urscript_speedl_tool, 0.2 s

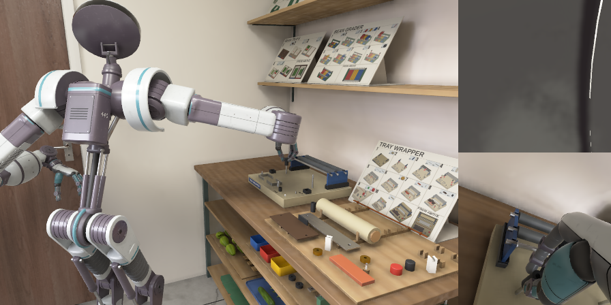R 291 446 1669, 4 100 3, 100 -4 3, 9, tips 22 43 153, 30 72 155, 6 72 154. L -773 553 1471, 17 89 -43, -98 19 2, 93, tips 21 -1 153, 30 -115 154, 6 -115 154. Base. Camera 1397, -1 24 97, 100 2 0

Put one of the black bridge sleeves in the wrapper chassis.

speedl(in_tool([0.000, -0.001, 0.024, 0.00, 0.00, 0.00]), a=5) # right
rq_move(255) # right
set_thumb([0.000, 0.000, 0.000]) # right
set_index([0.000, 0.000, 0.000]) # right
set_middle([0.000, 0.000, 0.000]) # right
speedl(in_tool([0.000, 0.000, 0.000, 0.00, 0.00, 0.00]), a=5) # left
rq_move(56) # left
set_thumb([0.000, 0.000, 0.000]) # left
set_index([0.000, 0.000, 0.000]) # left
set_middle([0.000, 0.000, 0.000]) # left
set_base([0.000, 0.000, 0.00])
